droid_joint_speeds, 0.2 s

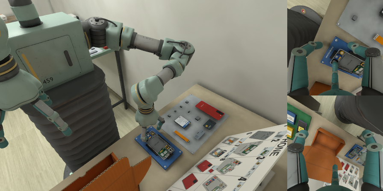R joints 150 26 -126 131 -66 71 145, 311 -122 299, 0 0 -100, 0 100 0, 142, tips 0 -82 147, 71 41 147, -71 41 147. L joints 72 44 -90 126 -144 113 106, 367 194 26, -4 8 -100, 49 87 5, 71, tips 0 45 147, 39 -22 147, -35 -21 142. Torso joints 399. Base. Camera 684 -85 608, -58 48 -66, 67 75 -4

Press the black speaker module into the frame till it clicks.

[0.00, 0.00, 0.00, 0.00, 0.00, 0.00, 0.00, 0.00, 0.000, 0.000, 0.000, 0.000, 0.000, 0.000, 0.000, 0.000, 0.000, 0.13, -0.01, 0.05, 0.05, 0.10, 0.11, -0.02, 0.46, 0.000, 0.000, 0.000, 0.000, 0.000, 0.000, -0.002, -0.005, 0.002, 0.000, 0.000, 0.000, 0.00]
